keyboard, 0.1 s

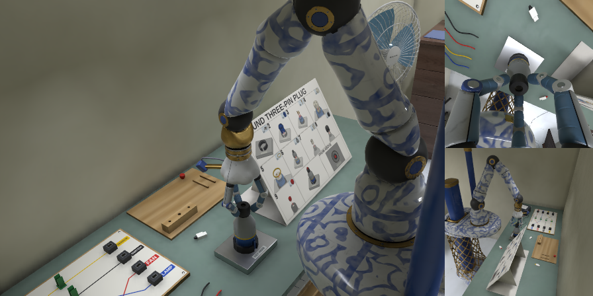R -3 645 800, 0 100 0, 64 0 77, 35, tips 0 -26 145, 22 12 146, -22 13 146. Base. Camera 795, -4 51 86, 100 8 0

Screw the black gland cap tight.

> r1 q13 index 1 1 0
